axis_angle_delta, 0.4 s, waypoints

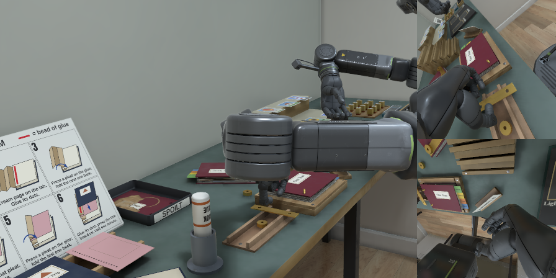R 418 -278 181, -69 71 -12, 17 0 -99, 26, tips 16 26 125, 21 67 126, 4 67 125, -12 68 121, -27 69 110. L 414 141 46, 0 0 -100, -1 100 0, 20, tips 17 -22 106, 17 -71 108, 6 -43 74, -10 -40 66, -22 -39 59. Base. Camera -93 1082 495, 57 -78 -26, -82 -57 -6

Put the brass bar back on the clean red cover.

right position: 0.0 0.0 0.0; index: 0.0 0.0 0.0; middle: 0.0 0.0 0.0; ring: 0.0 0.0 0.0; little: 0.0 0.0 0.0
left position: -0.1 0.0 -3.0; rotation: 0.16 -0.56 -0.81 0.2; gripper: 2.0; thumb: 0.1 0.0 0.0; index: 0.0 0.0 0.0; middle: 0.0 0.0 0.0; ring: 0.0 0.0 0.0; little: 0.1 0.0 0.0
base: 0.0 0.0 0.0
